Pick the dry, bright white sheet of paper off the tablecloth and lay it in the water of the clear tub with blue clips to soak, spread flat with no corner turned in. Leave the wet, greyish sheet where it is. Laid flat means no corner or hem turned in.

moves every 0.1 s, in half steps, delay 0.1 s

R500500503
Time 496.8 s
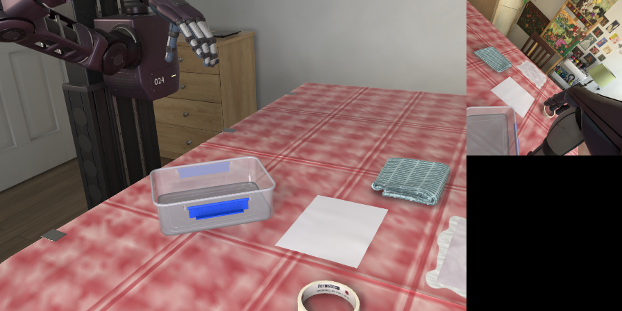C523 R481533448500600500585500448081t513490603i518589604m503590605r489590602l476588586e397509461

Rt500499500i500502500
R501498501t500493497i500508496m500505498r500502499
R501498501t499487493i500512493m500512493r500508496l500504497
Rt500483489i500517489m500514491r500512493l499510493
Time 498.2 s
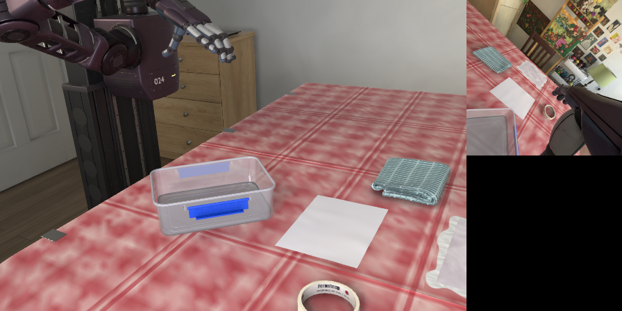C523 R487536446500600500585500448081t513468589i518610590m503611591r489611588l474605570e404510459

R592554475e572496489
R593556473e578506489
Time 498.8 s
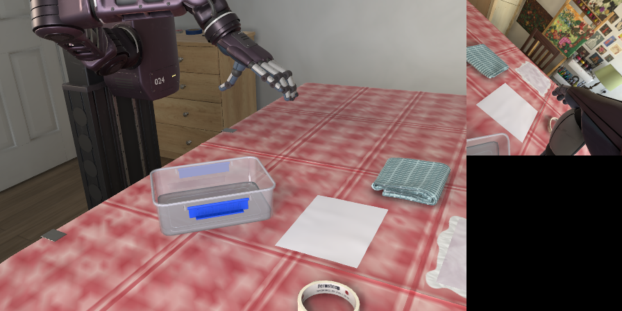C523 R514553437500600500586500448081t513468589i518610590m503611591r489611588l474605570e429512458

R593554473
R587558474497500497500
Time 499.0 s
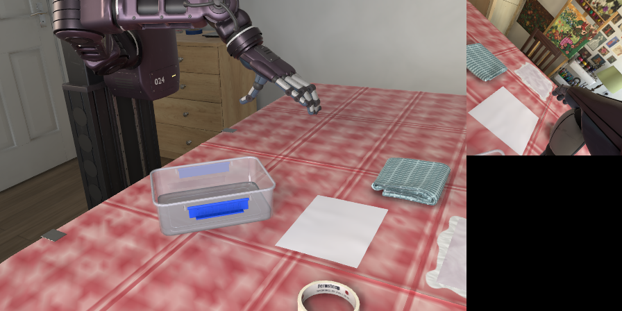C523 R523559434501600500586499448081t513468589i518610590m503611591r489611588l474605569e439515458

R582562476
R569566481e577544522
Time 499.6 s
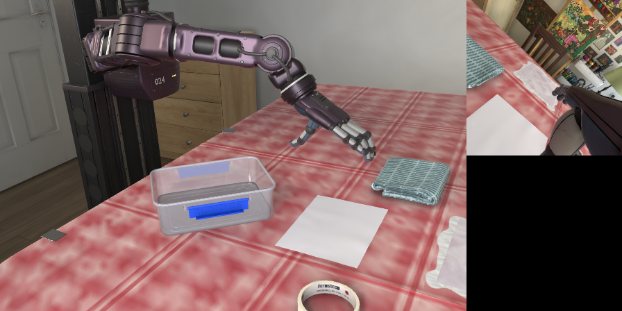C523 R542579429502600499586498449081t513468589i518610590m503611591r489611588l474605569e459529464

R507568499
R501564501
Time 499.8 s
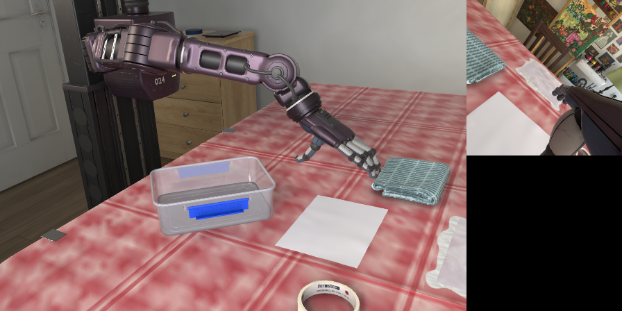C523 R543586428502600499586498449081t513468589i518610590m503611591r489611588l474605569e461533464

R500564503
R500564503
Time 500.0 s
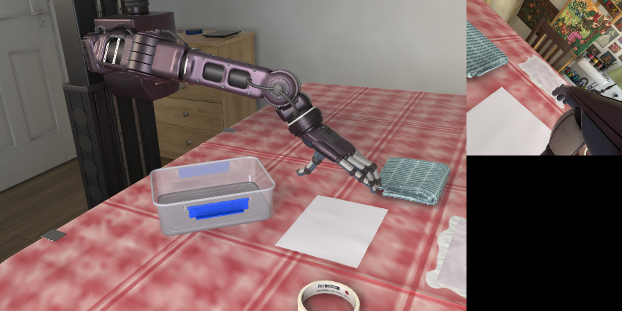C523 R543593428502600499586498449081t513468589i518610590m503611591r489611588l474605569e461537464

R499564501
R499558501
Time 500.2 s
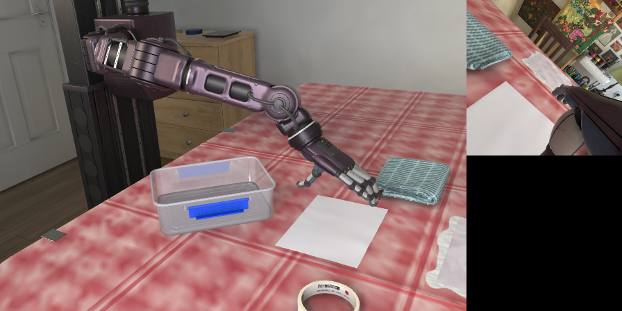C523 R544600428502600499586498449081t513468589i518610590m503611591r489611588l474605569e462541465

R500548503
R500532503
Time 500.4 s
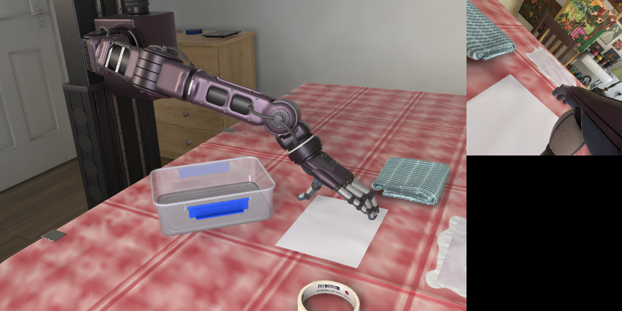C523 R544605428502600499586498449081t513468589i518610590m503611591r489611588l474605569e463544466

R499514501
hold
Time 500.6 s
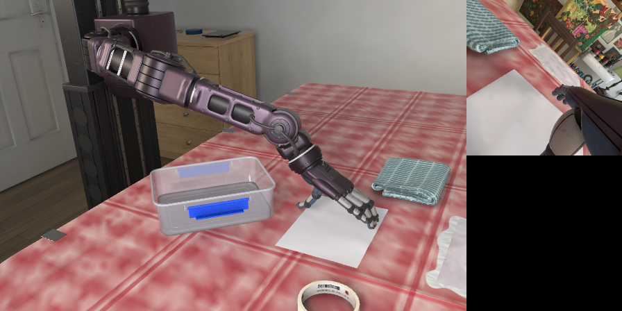C523 R544609428502600499586497449081t513468589i518610590m503611591r489611588l474605569e464546466

hold
hold
R500498503
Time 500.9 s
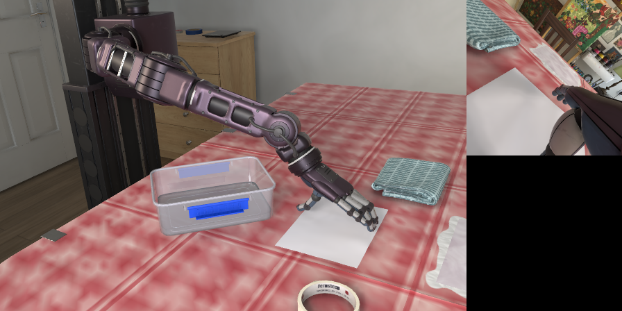C523 R543609428502600498586497449081t513468589i518610590m503611591r489611588l474605569e464546466

R499496504
hold
hold
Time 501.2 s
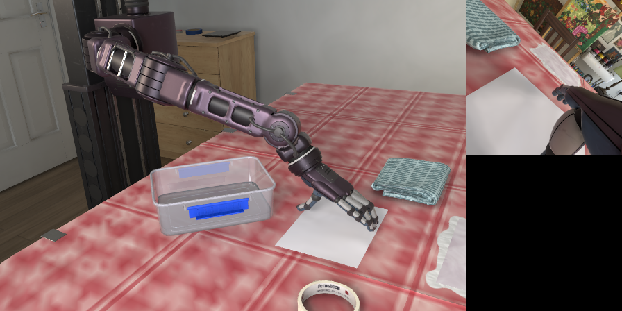C523 R544609428502600498586497449081t513468589i518610590m503611591r489611588l474605569e464546466

R500498503
hold
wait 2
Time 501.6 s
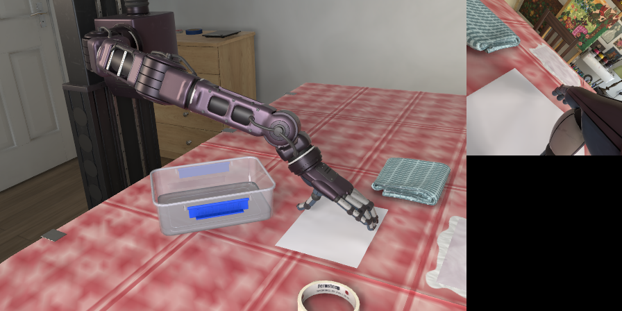C523 R544608428502600498586497449081t513468589i518610590m503611591r489611588l474605569e463545466

R499502501
R499506499
R499510499
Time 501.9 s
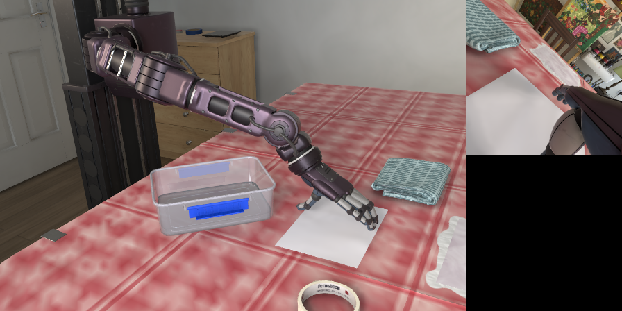C523 R543609428502600498586497449081t513468589i518610590m503611591r489611588l474605569e464546466

R499510499
R500510500
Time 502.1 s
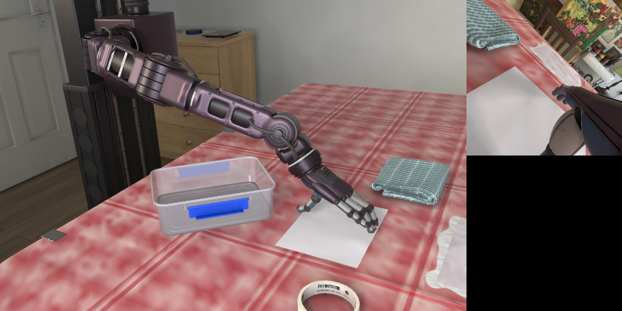C523 R543610428502600498586497449081t513468589i518610590m503611591r489611588l474605569e464547466

R500510500
R500508503
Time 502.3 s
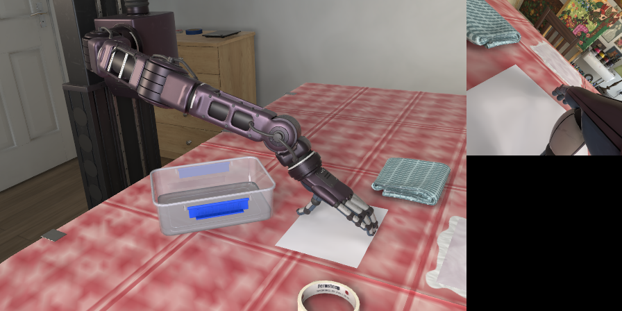C523 R543611427502600499586497449081t513468589i518610590m503611591r489611588l474605569e464548467

R500508503
R500510503
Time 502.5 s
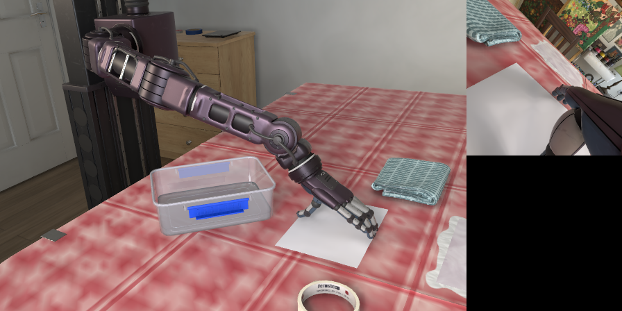C523 R543612427502600499586497449081t513468589i518610590m503611591r489611588l474605569e465549467

R499510501
R500498503t499501500
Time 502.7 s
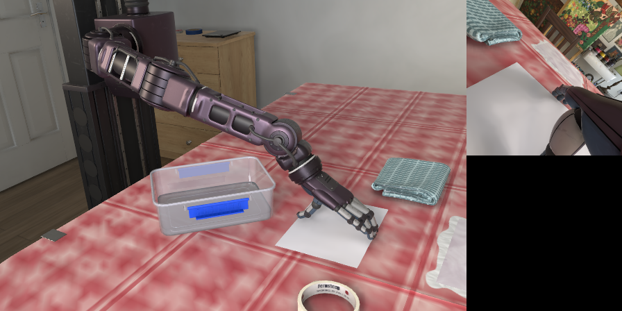C523 R544613427502600499586497449081t513468589i518610590m503611591r489611588l474605569e465550468

R499498501
hold
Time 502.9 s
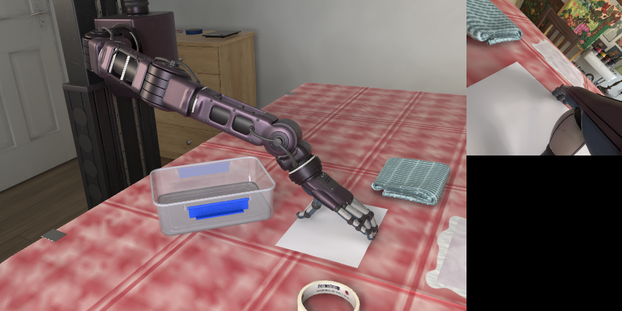C523 R544612428502600499586498449081t512469589i518610590m503611591r489611588l474605569e465549467

hold
hold
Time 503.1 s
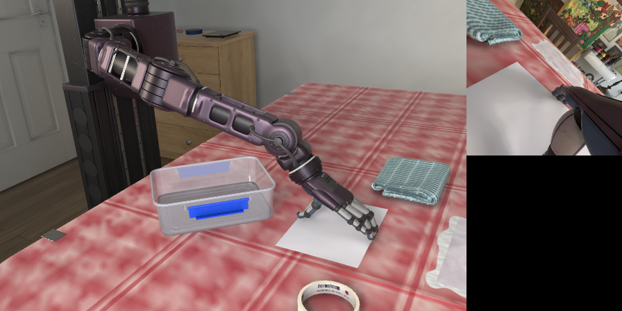C523 R543613427502600499586498449081t513469588i518610590m503611591r489611588l474605569e465549467

hold
Rt500501501i500498501m500499501r500499501l500499502
R499502501t500507508i500487510m500488510r500488509l502490511
Rt500512510i500488509m500488509
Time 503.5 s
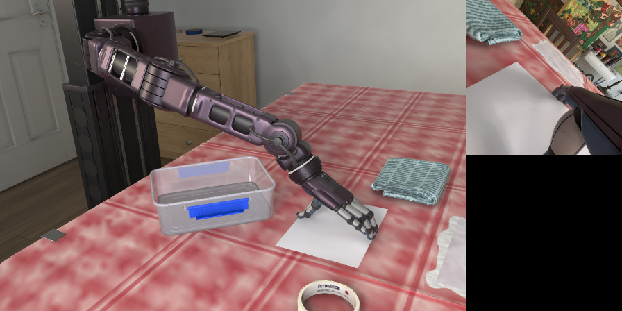C523 R543613427502600499586498449081t513469588i518609590m503610591r489610588l474605571e465549467

R500500503i500488509m500487509r500488509l502490510
R500500503i500485509m500485509r500489507l501489508
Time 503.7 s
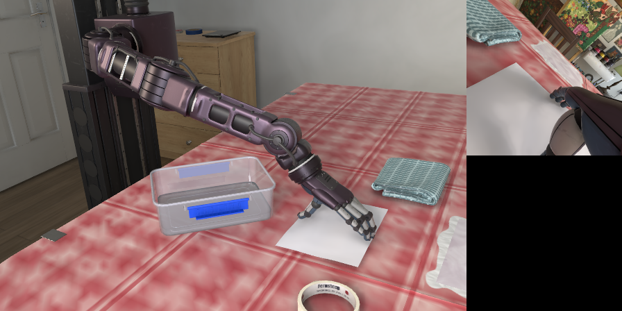C523 R543612427503600498586497448081t513472593i518602597m503606597r489600596l476597579e465549467

R499496501t500509506i500485508m500485508r500489506l500490507
R497494503t500508505i500489505m500484506r500489504l500494504
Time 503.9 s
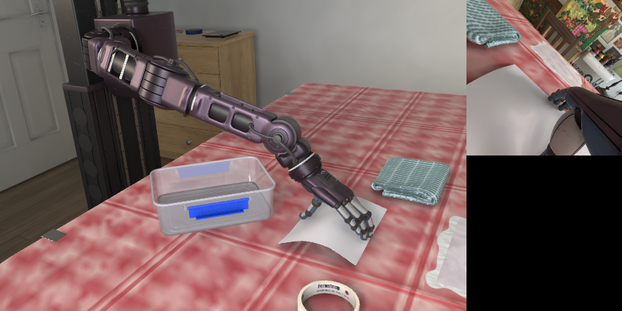C523 R544611427503600498586496449081t513476596i517596601m503602601r489595600l476590584e464548467

R496494504t500509504i500491503m500489503r500495501
R497492506t500509505m500492502r500497500l500498501
